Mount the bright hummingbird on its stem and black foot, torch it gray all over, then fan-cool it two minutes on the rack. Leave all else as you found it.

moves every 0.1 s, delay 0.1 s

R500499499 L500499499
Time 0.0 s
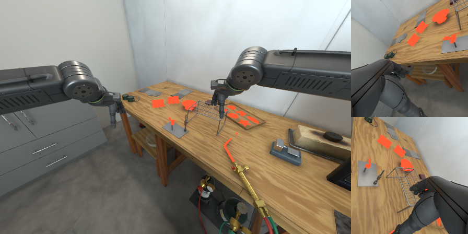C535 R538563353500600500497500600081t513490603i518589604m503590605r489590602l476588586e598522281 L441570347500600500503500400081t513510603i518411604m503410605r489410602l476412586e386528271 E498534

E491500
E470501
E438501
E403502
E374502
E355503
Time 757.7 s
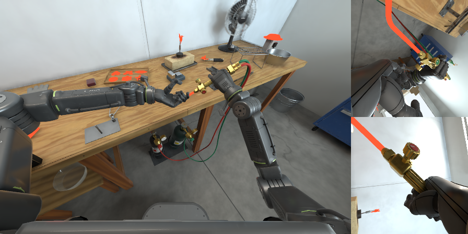C549 R537572370493523597430429512000t520554591i517537554m504534554r492531549l482530546e581618269 L507566341584446505446416500025t513487591i514436591m505463562r492466555l482467550e396556295 E500549

L519517509498501502500t500496499i500502500m500501500r499500500l501500500
L519517509498501501500t500493498i501508498m500500499r500500499l500500499
L518516510498501501500t500503500i499498501m500500501r500500501l500500501
L518516509499502501500t500501500i500501500
L516514508499501502500t500502501i499496502
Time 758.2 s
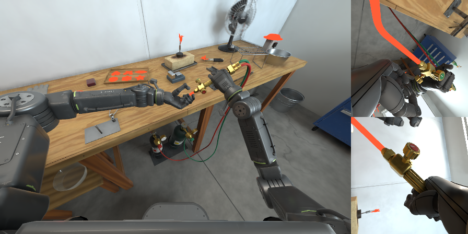C549 R537572370493523597430429512000t520554591i517537554m504534554r492531549l482530546e581618269 L515574345585448505447415503018t513483590i514440591m505463562r492466555l482467550e405560302 E500549

L514513507499501502500i500498501
L511510505
L508507504
L505504502
hold
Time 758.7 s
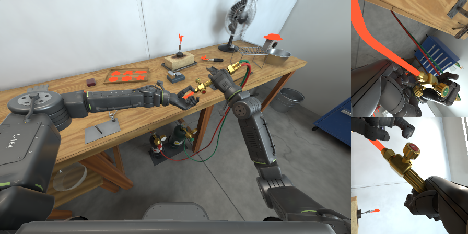C549 R537572370493523597430429512000t520554591i517537554m504534554r492531549l482530546e581618269 L519578348586449504449414504019t513483591i514439592m505463562r492466555l482467550e409561304 E500549

hold
hold
hold
hold
hold
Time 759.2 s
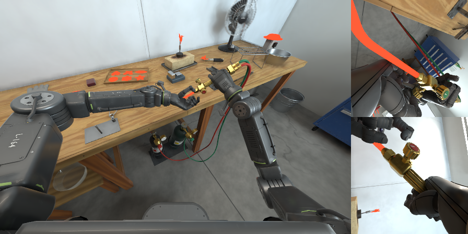C549 R537572370493523597430429512000t520554591i517537554m504534554r492531549l482530546e581618269 L519578348586449504449414504019t513483591i514439592m505463562r492466555l482467550e410561305 E500549

L499499498
hold
hold
hold
L500498499
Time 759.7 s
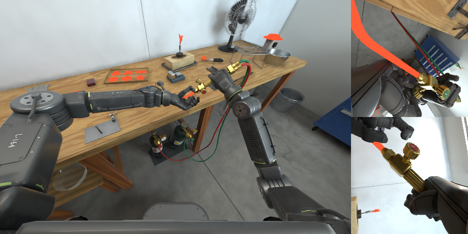C549 R537572370493523597430429512000t520554591i517537554m504534554r492531549l482530546e581618269 L519578348586449504449414504019t513483591i514439592m505463562r492466555l482467550e410561304 E500549

L502496500
L503494501
L505493501
L507493501
L510492500
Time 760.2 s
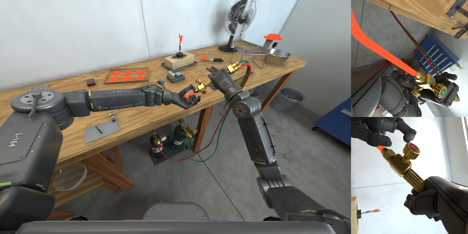C549 R537572370493523597430429512000t520554591i517537554m504534554r492531549l482530546e581618269 L520577349586449504449414504019t513483591i514439592m505463562r492466555l482467550e410561305 E500549

L511492499
L511492499
L508494499
L506495499
hold
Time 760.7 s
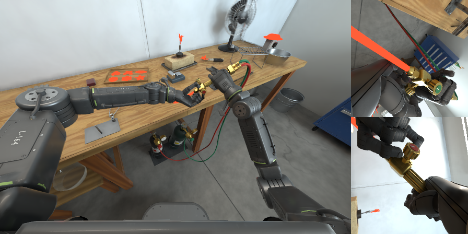C549 R537572370493523597430429512000t520554591i517537554m504534554r492531549l482530546e581618269 L524574349586449504449414504019t513483591i514439592m505463562r492466555l482467550e413559306 E500549

hold
hold
hold
L500499499
hold
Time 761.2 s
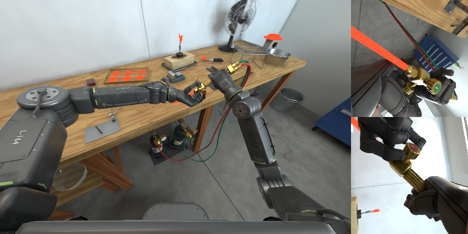C549 R537572370493523597430429512000t520554591i517537554m504534554r492531549l482530546e581618269 L525574349586449504449414504019t513483591i514439592m505463562r492466555l482467550e414559307 E500549

hold
L500499498
hold
hold
hold
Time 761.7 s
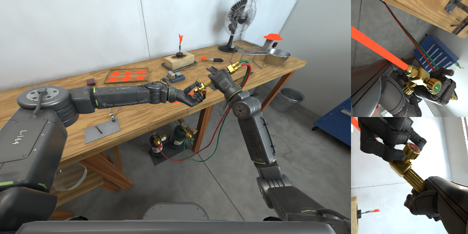C549 R537572370493523597430429512000t520554591i517537554m504534554r492531549l482530546e581618269 L525574349586449504449414504019t513483591i514439592m505463562r492466555l482467550e414559307 E500549

Lt501497500i500503500
Lt501495500i500505500
Li500505500
Li500501500
Lt500498500
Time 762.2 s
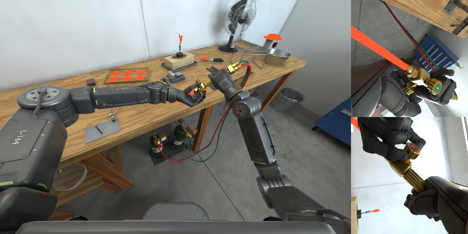C549 R537572370493523597431429512000t520554591i517537554m504534554r492531549l482530546e581618269 L525574349586449504449414504013t514478591i514442592m505463562r492466555l482467550e414559307 E500549

hold
Lt500498500
Lt501497500
hold
Lt500498500
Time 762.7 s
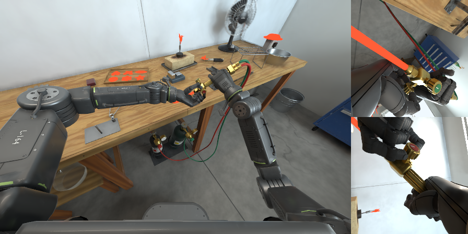C549 R537572370493523597431429512000t520554591i517537554m504534554r492531549l482530546e581618269 L525574349586449504449414504010t515475591i514441592m505463562r492466555l482467550e414559307 E500549

Lt500498500
hold
hold
Lt500499500
Lt500502499i501503499
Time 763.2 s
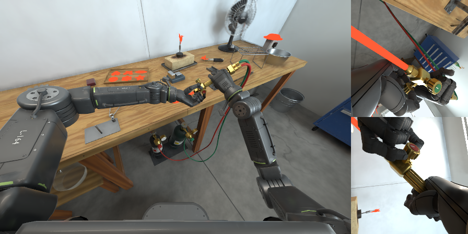C549 R537572370493523597431429512000t520554591i517537554m504534554r492531549l482530546e581618269 L525574349586449504449414504008t515473591i514441592m505463562r492466555l482467550e414559307 E500549

Lt500501499m500500498r500500498l500500498
Li500504499m500500497
Li500503499r500500497l501500498
Lm500500497l501500498
hold
